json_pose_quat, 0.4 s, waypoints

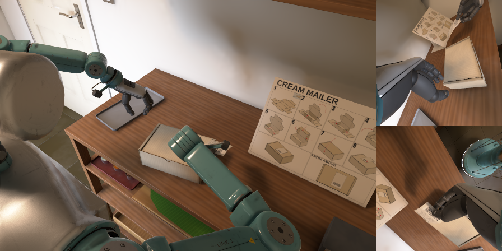R 517 -88 171, 90 21 -37, -36 -11 -93, 0, tips 16 39 124, 22 51 125, 4 51 125. L 515 234 179, 1 0 -100, -71 70 -1, 30, tips 15 -24 124, 21 -69 125, 4 -70 125. Base. Camera 6 -423 847, 56 47 -68, 62 -78 -3
{"right": {"position": [0.517, -0.088, 0.171], "rotation": [0.435, -0.656, 0.507, -0.352], "gripper": 0.000, "thumb": [0.016, 0.039, 0.124], "index": [0.022, 0.051, 0.125], "middle": [0.004, 0.051, 0.125]}, "left": {"position": [0.515, 0.234, 0.179], "rotation": [0.003, -0.385, 0.923, -0.002], "gripper": 0.030, "thumb": [0.015, -0.024, 0.124], "index": [0.021, -0.069, 0.125], "middle": [0.004, -0.070, 0.125]}, "base": [0.000, 0.000, 0.000]}

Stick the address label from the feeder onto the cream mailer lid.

{"right": {"position": [0.499, 0.052, 0.161], "rotation": [0.436, -0.659, 0.504, -0.349], "thumb": [0.016, 0.047, 0.121], "index": [0.020, 0.045, 0.123], "middle": [0.004, 0.048, 0.124]}, "left": {"position": [0.516, 0.234, 0.179], "rotation": [0.003, -0.385, 0.923, -0.003]}}
